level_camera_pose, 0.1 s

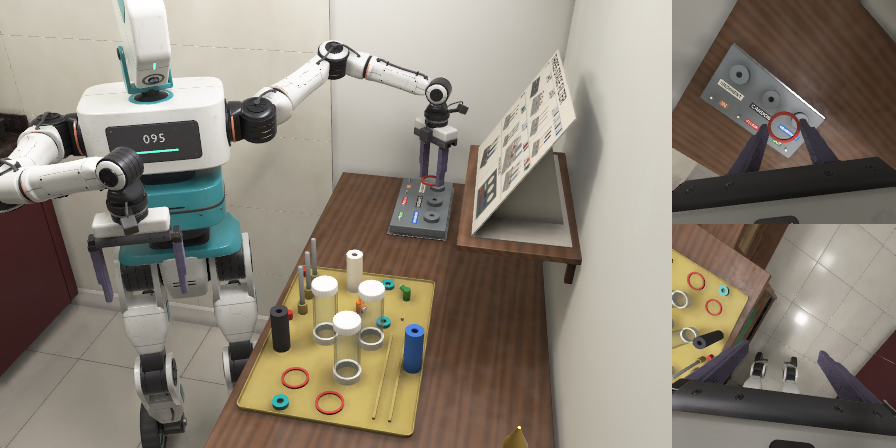R -373 733 948, 0 100 0, -98 0 -18, 128. L 265 841 1600, -1 100 -1, 56 -1 -83, 58. Base. Camera 985, -1 53 85, 100 1 0
R407683487500600500402500482128 L566710650499600499556499417058 B500500500

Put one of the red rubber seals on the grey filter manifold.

L570712663500600500554500416046
